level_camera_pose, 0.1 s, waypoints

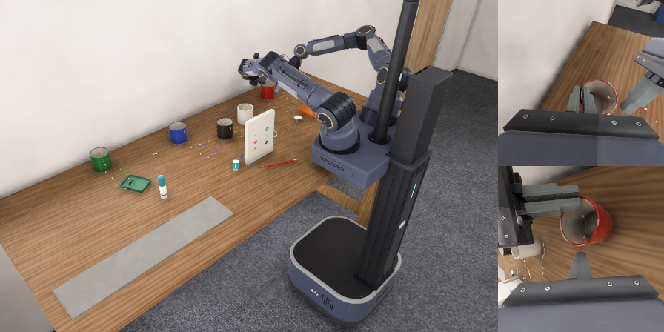R 154 951 1892, -52 81 -27, 46 53 71, 0. L 75 933 1949, 35 65 67, 88 1 -47, 6. Base. Camera 1011, 1 61 80, 100 -1 0
R539738723448581473546553571000 L519733737535565567588501453006 B500500500

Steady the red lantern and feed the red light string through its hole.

R537738725448581473546553571000 L519733737536564567588500452005
